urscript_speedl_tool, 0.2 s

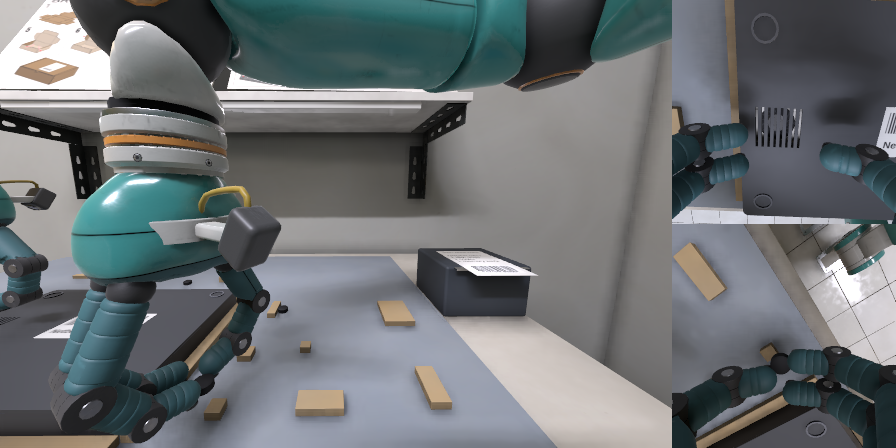R -100 136 141, -1 100 0, -50 0 -87, 5, tips 0 -13 129, 12 11 130, -12 6 129. L -382 123 223, 0 100 0, 100 0 1, 47, tips 0 32 129, 12 -31 131, -12 -31 131. Base. Head 0 8. Camera 976, 0 14 99, 100 0 0

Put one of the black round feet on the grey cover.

speedl(in_tool([-0.190, 0.067, -0.007, 0.00, 0.00, 0.00]), a=5) # right
rq_move(251) # right
set_thumb([0.000, 0.000, 0.000]) # right
set_index([0.000, 0.000, 0.000]) # right
set_middle([0.000, 0.000, 0.000]) # right
speedl(in_tool([0.000, 0.000, 0.000, 0.00, 0.00, 0.00]), a=5) # left
rq_move(161) # left
set_thumb([0.000, 0.000, 0.000]) # left
set_index([0.000, 0.000, 0.000]) # left
set_middle([0.000, 0.000, 0.000]) # left
set_base([0.000, 0.000, 0.00])
set_head([0.00, 0.00])
